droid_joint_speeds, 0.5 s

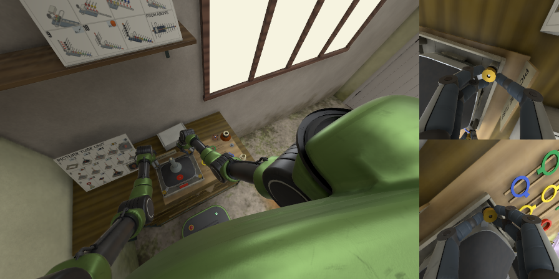R joints -13 23 52 23 -58 123, 580 -96 880, -12 -19 -97, -49 -84 23, 15, tips 0 -17 145, 12 17 146, -12 12 146. L joints -9 21 55 -10 -51 -158, 587 146 881, -23 -4 -97, 96 15 -23, 13, tips 0 18 144, 12 -17 148, -12 -6 144. Torso joints 829. Base. Camera 97 -32 1820, 47 -23 -85, -43 -90 0

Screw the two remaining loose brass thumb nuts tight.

[0.00, -0.01, 0.01, 0.00, 0.00, 0.00, 0.83, 0.000, -0.010, 0.000, 0.000, 0.008, -0.001, 0.000, 0.010, -0.002, 0.00, -0.01, 0.01, 0.00, 0.00, 0.00, 0.85, 0.000, 0.002, 0.000, 0.000, -0.010, 0.002, 0.000, -0.009, 0.000, 0.000, 0.000, 0.000, 0.000]
